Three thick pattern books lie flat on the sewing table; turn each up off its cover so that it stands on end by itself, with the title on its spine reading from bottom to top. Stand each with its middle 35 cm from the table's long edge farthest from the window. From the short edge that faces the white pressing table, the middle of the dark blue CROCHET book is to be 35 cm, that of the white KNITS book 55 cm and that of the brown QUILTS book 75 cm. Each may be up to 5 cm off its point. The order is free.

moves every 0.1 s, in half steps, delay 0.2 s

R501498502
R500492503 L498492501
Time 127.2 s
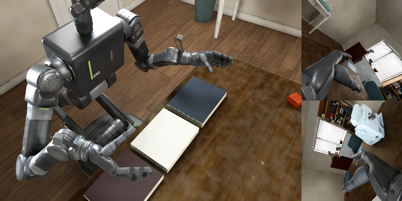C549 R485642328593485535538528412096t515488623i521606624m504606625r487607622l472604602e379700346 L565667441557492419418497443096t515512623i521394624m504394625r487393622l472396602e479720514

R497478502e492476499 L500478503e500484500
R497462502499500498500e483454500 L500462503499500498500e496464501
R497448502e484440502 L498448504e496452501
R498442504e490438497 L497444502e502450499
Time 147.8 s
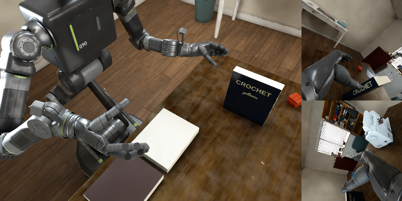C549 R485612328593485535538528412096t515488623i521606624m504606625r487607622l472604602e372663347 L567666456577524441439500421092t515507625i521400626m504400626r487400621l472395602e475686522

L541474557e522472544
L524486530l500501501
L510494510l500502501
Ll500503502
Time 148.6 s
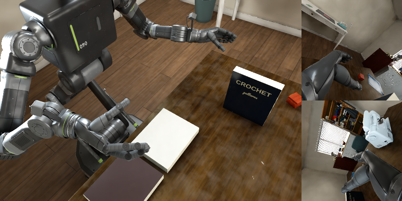C549 R485612328593485535538528412096t515488623i521606624m504606625r487607622l472604602e372663347 L577661470577524441439500421092t515507625i521400626m504400626r487400621l472399604e480679535

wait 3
R502500503504498499500
R506500508510494497500
R509500513517490493500e500500500
R513500518523488491500e500498500
R515500524532484489500e500500500
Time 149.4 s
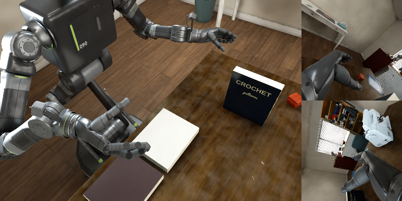C549 R485612329592483536539531413096t515488623i521606624m504606625r487607622l472604602e373663347 L577661470577524441439500421092t515507625i521400626m504400626r487400621l472400605e480679535

R514498527541482488500e503502500
R515500528549478487500e503502500 L500502500
R518498529557476484500e503502500
R517498527566474482500e503502500
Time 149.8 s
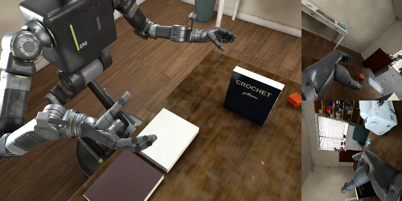C549 R488612334586468540551544426096t515488623i521606624m504606625r487607622l472604602e373664347 L577661470577524441439500421092t515507625i521400626m504400626r487400621l472400605e480679535

R516500523574474483500e503502500
R516502516581474486500e504502502
R516504508588472486500e504502502
R517508500596474485500e504502502
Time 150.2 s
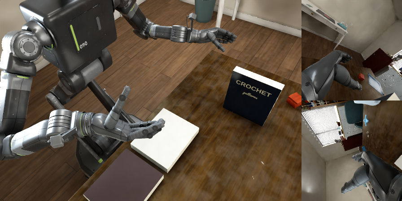C549 R491611339574441533567564462096t515488623i521606624m504606625r487607622l472604602e374664347 L577661470577524441439500421092t515507625i521400626m504400626r487400621l472400605e480679535

R519518489605476488500e504504502
R520528480611476489500e504504502
R522544472617478492500e504504502
R524558465620482495500
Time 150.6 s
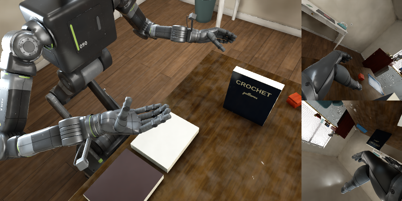C549 R494612338564423499576563520096t515488623i521606624m504606625r487607622l472604602e375665348 L577661470577524441439500421092t515507625i521400626m504400626r487400621l472400605e480679535

R526576461622486498500
R526596461627490502500
R527610466628494504500
R525622472628500504500
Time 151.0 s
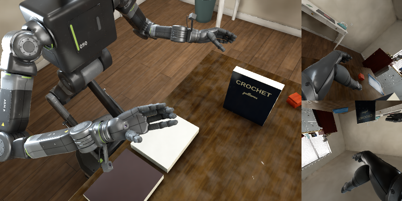C549 R499624330564444448572520567096t515488623i521606624m504606625r487607622l472604602e376666349 L577661470577524441439500421092t515507625i521400626m504400626r487400621l472400605e480679535

R522628482625504506500e515512507
R521632492622508508500e519512506
R522628506617512509500e525508504
R523622518613514510500e531508505
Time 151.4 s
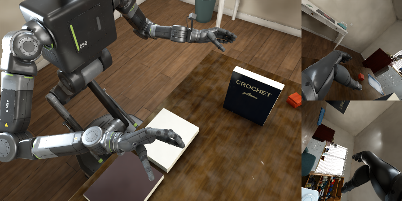C549 R504651323566508425571460558096t515488623i521606624m504606625r487607622l472604602e378667349 L577661470577524441439500421092t515507625i521400626m504400626r487400621l472400605e480679535

R523612532607516512500
R526598543603516512500
R529580553595514513500
R531568564591512513500
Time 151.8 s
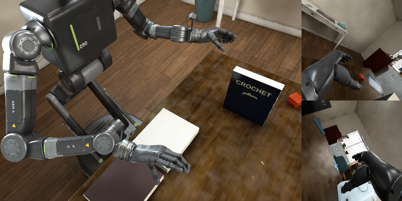C549 R508679327557566450578438507096t515488623i521606624m504606625r487607622l472604602e384670351 L577661470577524441439500421092t515507625i521400626m504400626r487400621l472400605e480679535

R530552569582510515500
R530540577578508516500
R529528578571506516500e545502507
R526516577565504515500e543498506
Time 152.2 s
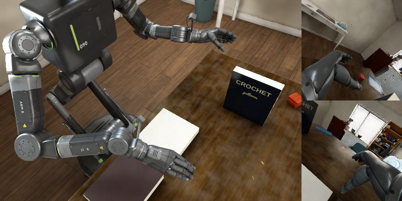C549 R514695341546589496582456463096t515488623i521606624m504606625r487607622l472604602e393672353 L577661470577524441439500421092t515507625i521400626m504400626r487400621l472400605e480679535

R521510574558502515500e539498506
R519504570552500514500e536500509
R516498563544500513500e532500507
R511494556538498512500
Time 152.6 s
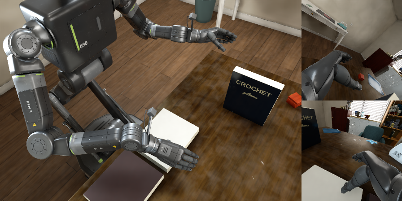C549 R519699359537585537584487447096t515488623i521606624m504606625r487607622l472604602e402672355 L577661470577524441439500421092t515507625i521400626m504400626r487400621l472400605e480679535

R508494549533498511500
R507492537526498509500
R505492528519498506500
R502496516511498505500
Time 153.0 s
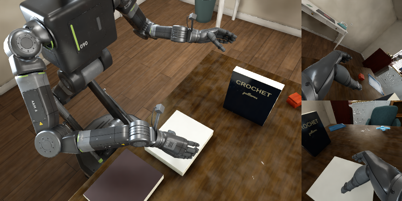C549 R521699371529575559584509447096t515488623i521606624m504606625r487607622l472604602e408673356 L577661470577524441439500421092t515507625i521400626m504400626r487400621l472400605e480679535

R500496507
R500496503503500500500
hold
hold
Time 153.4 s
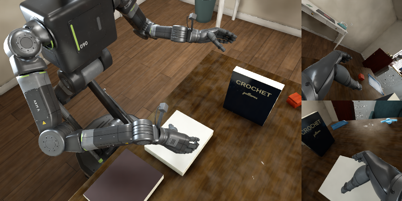C549 R522697376526570567584517449096t515488623i521606624m504606625r487607622l472604602e410673357 L577661470577524441439500421092t515507625i521400626m504400626r487400621l472400605e480679535

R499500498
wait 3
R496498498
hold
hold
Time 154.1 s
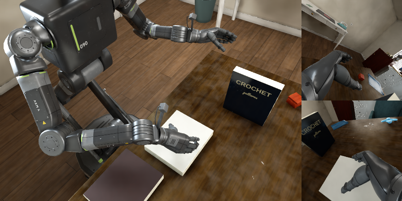C549 R522697376526569567584518449096t515488623i521606624m504606625r487607622l472604602e410673357 L577661470577524441439500421092t515507625i521400626m504400626r487400621l472400605e480679535

hold
R517498493t500502501i500498501m500497500r500497500l500498501
R538498488t500508501i500492501m500492500r500492500l500494503
R558500481t500511501i500489501m500488500r500488500l500492504
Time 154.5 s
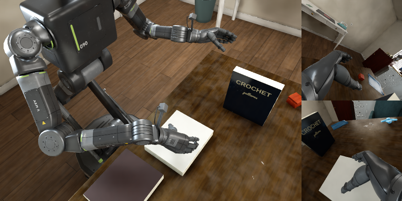C549 R522697376526569567584518449096t515488623i521606624m504606625r487607622l472604602e410673357 L577661470577524441439500421092t515507625i521400626m504400626r487400621l472400605e480679535

R564508479500502500500t500512500i500488500m500488500r500488500
R553526481t500507501i500498500m500499500r500495500l501496502
R532546489t501522500i500489501m500495500r500497500l501496502
R508554497t500504500i500498500m500499500
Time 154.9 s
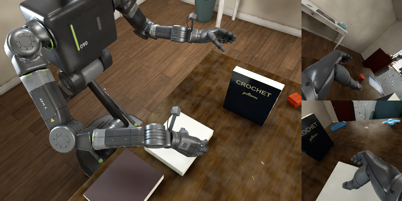C549 R533698372526569567584518449077t515501624i521592625m504593625r488593622l472596606e420670359 L577661470577524441439500421092t515507625i521400626m504400626r487400621l472400605e480679535

R490548507t500516499i500491500m500494500e491512509
R474530519t499490499i500503499m500499500r500499500
R463510527
R455500533
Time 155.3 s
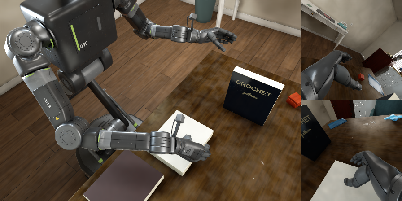C549 R535709373526569567584518449059t515514625i521586626m504590625r488592622l473593608e424670362 L577661470577524441439500421092t515507625i521400626m504400626r487400621l472400605e480679535

R448498537i500502500
R442498542l499499500
R438498547m500498500
R436498548r500499500
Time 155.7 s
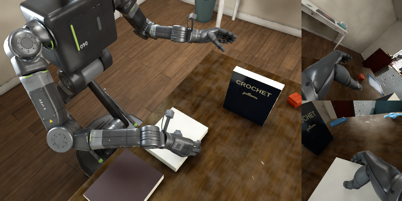C549 R526709379527570567584517448073t515503624i521590625m504592625r488592622l473593608e415675362 L577661470577524441439500421092t515507625i521400626m504400626r487400621l472400605e480679535

R436498548m500497500l500501500
R436498548500498500500r500498500
R439500546m500496500
R448500540
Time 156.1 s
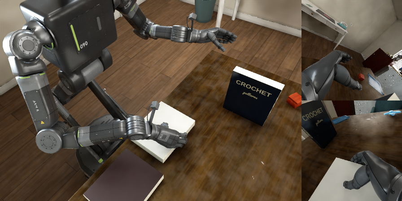C549 R513709389527570566584517448074t515503624i521591625m504592625r488592622l472593608e402679364 L577661470577524441439500421092t515507625i521400626m504400626r487400621l472400605e480679535

R459498532
R469498522l500499500
R481500514
R489500505
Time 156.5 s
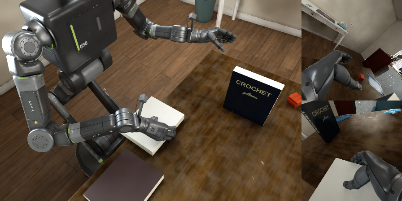C549 R503709397527570566584517448073t515503624i521591625m504591625r488591622l472593608e393682367 L577661470577524441439500421092t515507625i521400626m504400626r487400621l472400605e480679535

hold
hold
hold
R496472501493502493500t500505500i500495500m500499500l500496501
R488446501483504483500t501513501i500494501m500497500r500498500l500495501
